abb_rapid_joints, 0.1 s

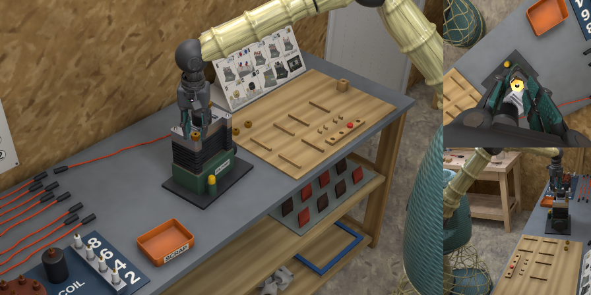R joints 140 -3 37 79 -23 -68 111, 782 117 244, 0 0 -100, 94 34 0, 34. Torso joints 503. Camera 92 1217 1197, 38 -69 -62, -88 -48 -1
MoveAbsJ [139.9,-3.4,37.0,78.9,-22.6,-67.5,110.7], vmax, fine, tool0;
g_MoveTo 33.8;
Set_torso [503.0];

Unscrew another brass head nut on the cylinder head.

MoveAbsJ [139.9,-3.5,36.8,79.0,-22.4,-67.3,111.1], vmax, fine, tool0;
g_MoveTo 0.0;
